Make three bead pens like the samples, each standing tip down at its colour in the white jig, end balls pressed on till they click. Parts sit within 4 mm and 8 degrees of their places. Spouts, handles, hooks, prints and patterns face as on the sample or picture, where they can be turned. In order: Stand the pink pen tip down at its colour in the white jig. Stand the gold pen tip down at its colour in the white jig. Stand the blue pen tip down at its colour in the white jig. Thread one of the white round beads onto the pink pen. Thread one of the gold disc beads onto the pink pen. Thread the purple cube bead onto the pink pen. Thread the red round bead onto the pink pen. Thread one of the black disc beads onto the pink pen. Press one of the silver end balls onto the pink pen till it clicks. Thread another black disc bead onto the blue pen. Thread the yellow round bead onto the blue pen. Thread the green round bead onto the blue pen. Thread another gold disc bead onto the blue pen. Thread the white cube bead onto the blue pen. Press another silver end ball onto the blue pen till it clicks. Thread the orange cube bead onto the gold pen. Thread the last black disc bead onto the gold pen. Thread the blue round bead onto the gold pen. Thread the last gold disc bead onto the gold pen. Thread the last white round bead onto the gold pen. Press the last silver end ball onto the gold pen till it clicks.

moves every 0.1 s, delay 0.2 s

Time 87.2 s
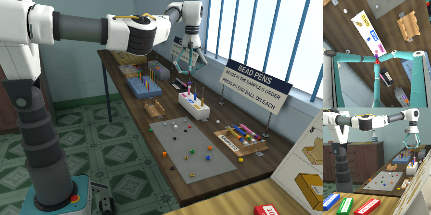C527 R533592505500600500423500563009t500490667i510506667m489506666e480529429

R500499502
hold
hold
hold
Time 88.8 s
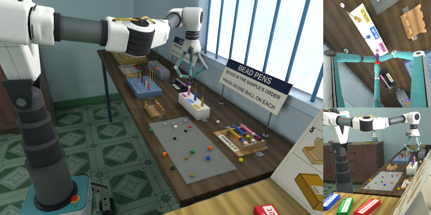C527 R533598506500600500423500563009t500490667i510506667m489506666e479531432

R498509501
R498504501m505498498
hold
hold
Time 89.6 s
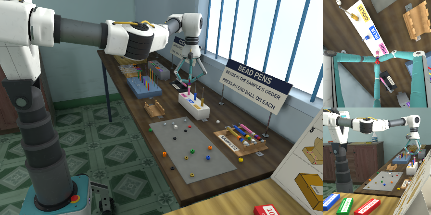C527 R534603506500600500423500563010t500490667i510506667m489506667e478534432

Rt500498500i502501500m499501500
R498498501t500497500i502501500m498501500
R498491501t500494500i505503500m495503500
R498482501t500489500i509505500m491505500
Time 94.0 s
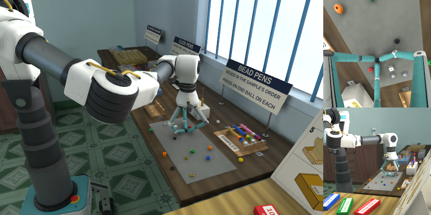C527 R524631442501600500414501551011t500488667i510506668m490506668e471551367

R498500500t500500499i498499499m502499499
R498494501t500500499m501499498
R499485504
R501473515500501500500
R503465529500502500500t500501500m501500500
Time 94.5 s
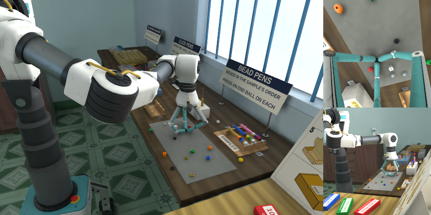C527 R524631442501600500414501551009t500488667i509505668m491505668e471551367

R504463543500503500500
R505463552500504500500t500504501i496498500m503498501
R506464556500505500500t500504501m503498501
R506464557500505500500t500504500i496498500m504498500
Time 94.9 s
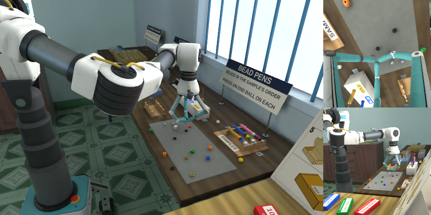C527 R525619452501600500415501553006t500490667i507504667m492505667e476547377

R506464557500504500500i500499500m501500500
R505468550500503500500i498499499m502499499
R503479532
R501491514500501500500
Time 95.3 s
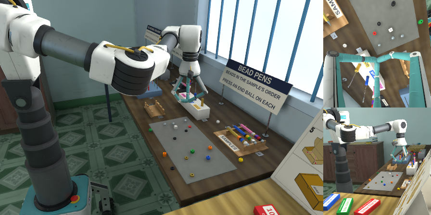C527 R528608469501600500418500557000t500493668i505503668m494503668e480543391

R500497502
hold
R499500499t500501499
R498503494500499500500t500495499i504502499m497502499
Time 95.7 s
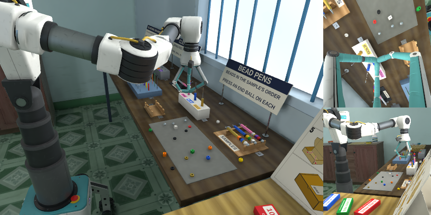C527 R529603477500600500419500558000t500494668i505503668m494503668e482541399

R497507485500498500500t500485500i513507500m488507500
R495515472500496500500t500481500i518510500m483510500
R494521461500495500500t500486500i514508500m486508500
R492526453500494500500
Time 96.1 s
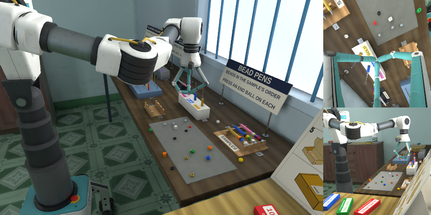C527 R529605475500600500418500558012t500486667i510506667m490506668e481541397

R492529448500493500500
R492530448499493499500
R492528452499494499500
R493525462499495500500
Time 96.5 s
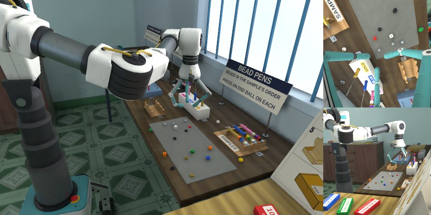C527 R527613460500600500414500552043t500472667i524514667m476514668e478546382

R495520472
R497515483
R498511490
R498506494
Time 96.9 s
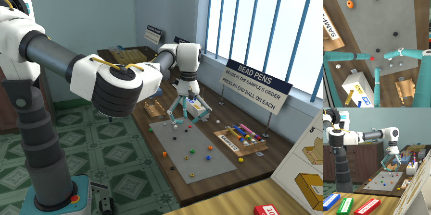C527 R524623445501600499411501546043t500472667i524514667m476514668e472549369

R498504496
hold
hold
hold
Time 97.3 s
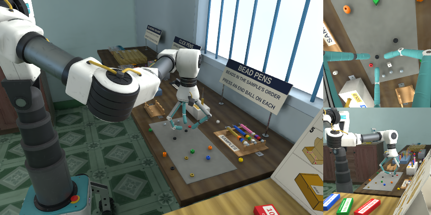C527 R524626442501600499411501546043t500472667i524514667m476514668e471551367

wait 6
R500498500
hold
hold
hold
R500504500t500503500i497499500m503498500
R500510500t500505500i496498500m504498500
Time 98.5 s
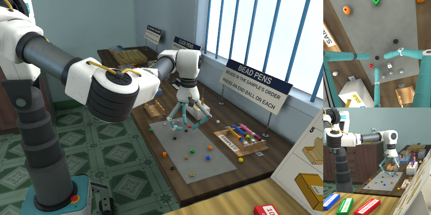C527 R524626442501600499411501546043t500472667i524514667m476514668e471550367

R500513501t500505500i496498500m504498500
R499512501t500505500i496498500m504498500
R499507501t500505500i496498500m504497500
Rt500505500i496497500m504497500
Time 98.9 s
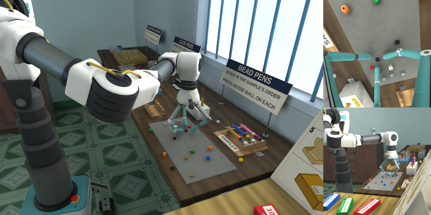C527 R524629442501600499411501546034t500477667i521512667m479512668e471552367

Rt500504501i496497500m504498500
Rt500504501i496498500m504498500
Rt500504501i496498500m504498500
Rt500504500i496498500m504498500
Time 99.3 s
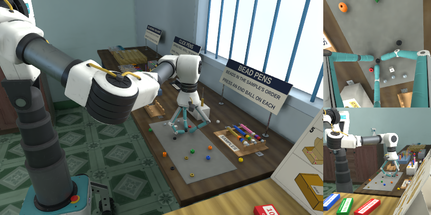C527 R525631442501600499411501546022t500484667i515509667m485509667e470552368

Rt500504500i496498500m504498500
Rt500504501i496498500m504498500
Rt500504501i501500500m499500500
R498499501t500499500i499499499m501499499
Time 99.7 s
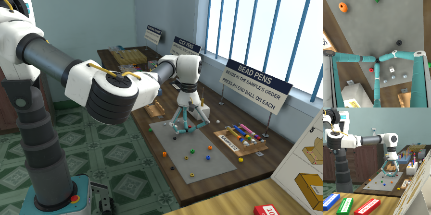C527 R525631442501600499411501546011t500489666i511506667m489506667e470552368

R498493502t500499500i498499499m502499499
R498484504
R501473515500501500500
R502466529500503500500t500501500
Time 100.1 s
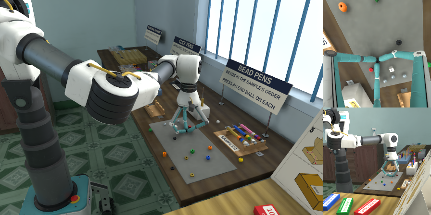C527 R524631442501600499411501546010t500490667i511506667m490506667e470552368

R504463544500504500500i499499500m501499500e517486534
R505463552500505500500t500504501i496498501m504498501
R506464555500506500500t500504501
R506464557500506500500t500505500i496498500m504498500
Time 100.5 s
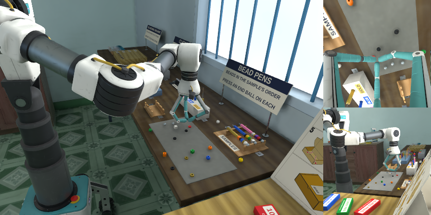C527 R526619452501600499413501549006t500491667i508505667m492504667e476547378

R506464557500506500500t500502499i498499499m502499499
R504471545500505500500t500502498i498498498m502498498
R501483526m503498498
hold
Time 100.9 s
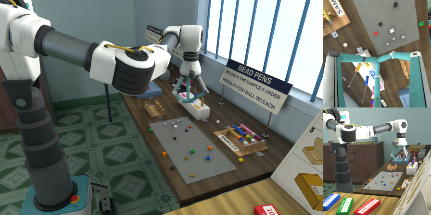C527 R529608469500600499416500554000t500495668i506504668m494503668e480543392

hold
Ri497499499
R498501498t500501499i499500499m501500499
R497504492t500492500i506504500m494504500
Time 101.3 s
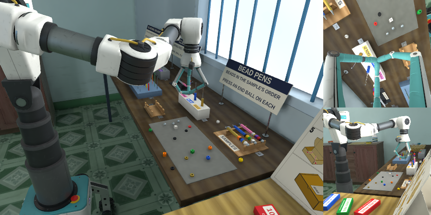C527 R529604476500600499418500557000t500494667i506503668m495503668e481541398

R496509482500499500500t500482500i515508500m485509500
R495515470500498500500t500480500i517510500m483510500
R493520460500497499500
R492524452500496499500i505503500m495503500
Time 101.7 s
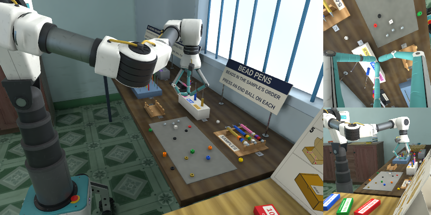C527 R529606473500600499417500556017t500485668i513507668m488507668e481542395

R492526449499496499500
R492527450499496499500
R493525458
R494521468
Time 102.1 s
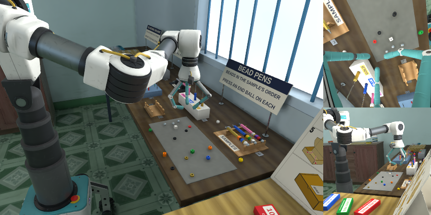C527 R526615455501600499415502552043t500472667i524514667m476514667e475548376

R496517479500499500500
R497513487
R498509492
R498505496
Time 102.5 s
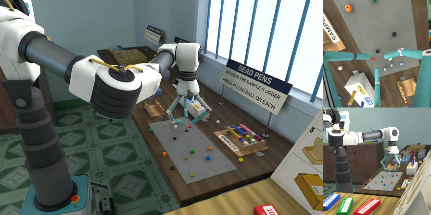C527 R525622445502600499414502551043t500472667i524514667m476514667e472550369

R498503497
hold
hold
hold
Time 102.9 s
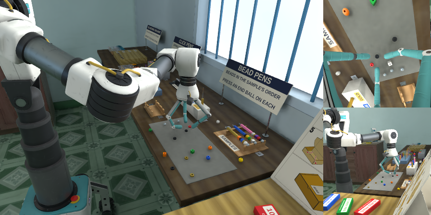C527 R524625442502600499414502550043t500472667i524514667m476514667e471551367

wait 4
R500504501t500505500i496497500m504497500
R500509501
R500513501t500505500i496498500m504497500
R500511500t500505500i496498500m504498500
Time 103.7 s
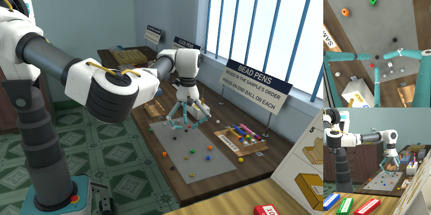C527 R524626442502600499414502551037t500475667i522512667m478512667e471551367

R499507500t500505500i496498500m504498500
Rt500505500i496498500m504498500
Rt500505500i496498500m504498500
Rt500505500i496498500m504498500
